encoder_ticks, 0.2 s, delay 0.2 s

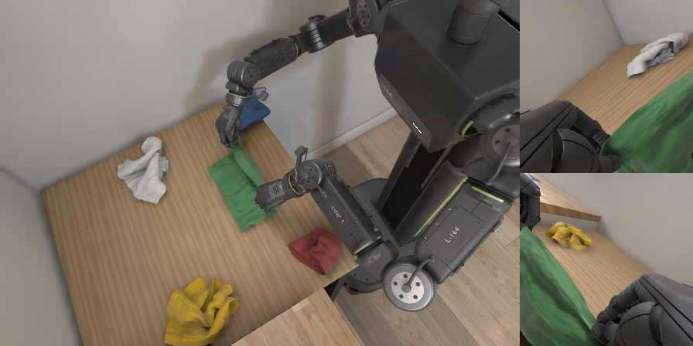R joints 4 46 -9 111 66 -57 -4, 478 -233 930, 2 31 -95, 88 44 17, 0, tips 9 48 98, 18 39 103, 2 50 107, -11 40 102, -23 43 92. L joints 50 26 -79 115 14 -75 81, 465 -31 931, 9 -22 -97, -98 14 -12, 0, tips 14 -37 103, 18 -47 106, 3 -44 104, -10 -40 102, -24 -42 92. Torso joints 792. Base. Camera 567 368 1802, -11 -48 -87, -92 38 -9
2099,2568,1941,3310,2797,1402,2000,0,9,48,98,18,39,103,2,50,107,-11,40,102,-23,43,92,2612,2346,1152,3354,2204,1190,2967,0,14,-37,103,18,-47,106,3,-44,104,-10,-40,102,-24,-42,92,792,0,0,2048

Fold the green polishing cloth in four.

2254,2479,1846,3141,2687,1324,2126,0,17,67,85,16,27,96,4,37,100,-11,41,102,-23,42,92,2655,2288,1187,3123,2398,1268,2867,0,16,-54,95,17,-35,101,3,-40,102,-10,-41,102,-23,-42,92,793,0,0,2048
